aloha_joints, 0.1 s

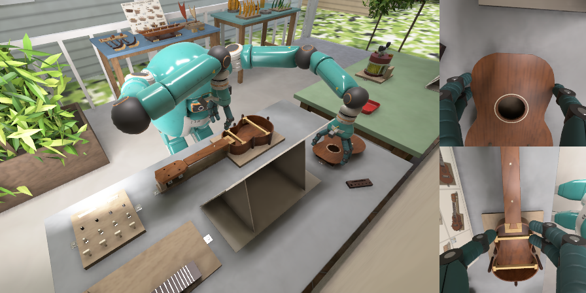R joints 124 54 -60 122 113 -99 -81, 361 -57 173, -2 1 -100, -100 0 2, 48, tips 0 -33 145, 12 32 147, -12 32 147. L joints 116 61 -89 63 -72 81 -154, 647 267 36, 0 -10 -100, -100 0 0, 117, tips 0 68 146, 12 -66 147, -12 -66 147. Torso joints 366. Base. Camera 876 -440 646, -59 43 -68, 61 79 -3
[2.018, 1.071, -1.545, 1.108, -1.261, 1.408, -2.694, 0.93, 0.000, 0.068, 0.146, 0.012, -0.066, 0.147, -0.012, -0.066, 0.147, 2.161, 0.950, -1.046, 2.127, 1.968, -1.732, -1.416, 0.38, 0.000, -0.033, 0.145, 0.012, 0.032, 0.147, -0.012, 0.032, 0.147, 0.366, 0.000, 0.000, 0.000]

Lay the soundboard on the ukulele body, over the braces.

[2.049, 1.177, -1.534, 1.290, -1.264, 1.422, -2.608, 0.81, 0.000, 0.051, 0.149, 0.012, -0.053, 0.149, -0.012, -0.054, 0.150, 2.180, 1.007, -1.017, 2.099, 2.013, -1.771, -1.413, 0.38, 0.000, -0.033, 0.145, 0.012, 0.032, 0.147, -0.012, 0.033, 0.147, 0.366, 0.000, 0.000, 0.000]
